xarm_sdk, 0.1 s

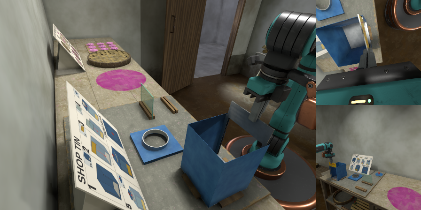R 481 409 266, 2 -3 -100, -89 -46 0, 2. Camera 753 840 565, 1 -84 -55, -100 -4 5
arm.set_servo_cartesian([481.3, 408.7, 266.1, -179.9, -2.2, -62.6])
arm.set_gripper_position(15)

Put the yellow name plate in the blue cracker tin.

arm.set_servo_cartesian([481.7, 408.5, 224.7, -179.9, -2.2, -62.6])
arm.set_gripper_position(0)
